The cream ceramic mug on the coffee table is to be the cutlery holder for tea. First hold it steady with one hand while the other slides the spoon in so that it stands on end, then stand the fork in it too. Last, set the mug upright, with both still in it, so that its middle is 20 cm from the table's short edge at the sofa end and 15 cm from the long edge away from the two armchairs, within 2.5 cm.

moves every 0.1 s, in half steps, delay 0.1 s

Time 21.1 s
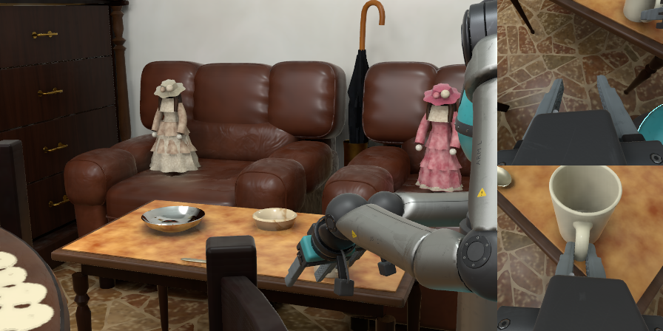C513 R545635577478569569595500530014e626588540 L522622525477570568595500532045e569576426

R500500500500500500540
R500500500500500500533
hold
hold
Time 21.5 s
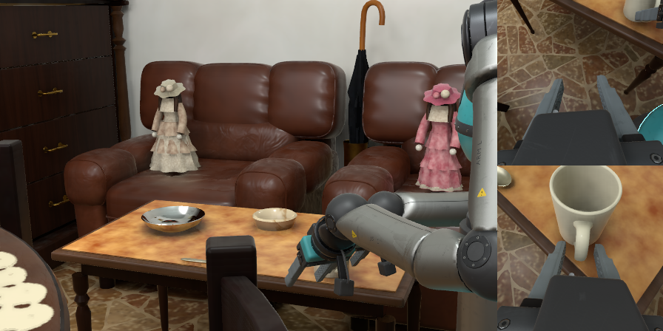C513 R545635577478569569595500530047e626588540 L522622525477570568595500532045e569576426

hold
hold
hold
R501494493
R503488485499500498500
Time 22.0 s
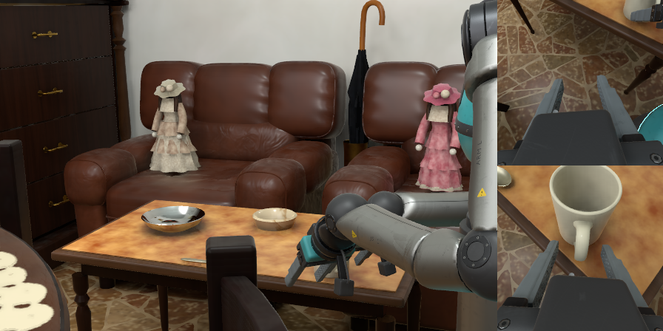C513 R545634576478569569595500530057e626588540 L522622525477570568595500532045e569576426

R507476474e504500500
R507466467499498498500e505502513
R499458464496494497500e499502516
R484454470491488496500e487502514
